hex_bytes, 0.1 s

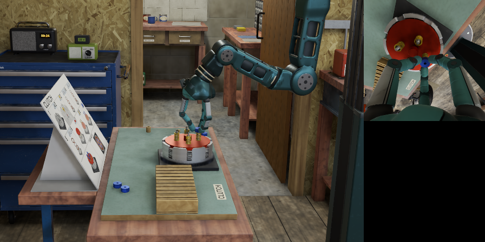R 58 468 1580, 0 100 0, 100 0 4, 17, tips 0 -16 152, 16 9 152, -15 9 152. Base. Camera 597, 0 27 96, 100 -2 0

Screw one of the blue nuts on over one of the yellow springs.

80A8008057FE80198FFB3800800800800800800800800800800800800
